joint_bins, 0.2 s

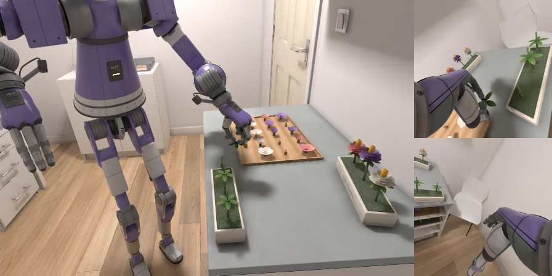R joints 1 96 -1 136 49 -54 63, 379 -302 273, 0 0 -100, 100 0 0, 96, tips 15 -12 123, 21 106 124, 4 106 125, -13 107 122. L joints 28 34 -30 113 6 -84 55, 453 212 121, 0 0 -100, -94 -33 0, 1, tips 18 -34 106, 19 -56 108, 7 -45 65, -10 -42 57. Torso joints 507. Base. Camera 994 -301 542, -72 52 -47, 61 79 -6

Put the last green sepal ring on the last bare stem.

128 128 128 128 128 128 128 255 128 128 128 128 128 128 128 128 128 128 128 128 143 106 115 120 116 114 128 0 128 128 128 128 128 128 128 128 128 128 128 128 128 128 128 128
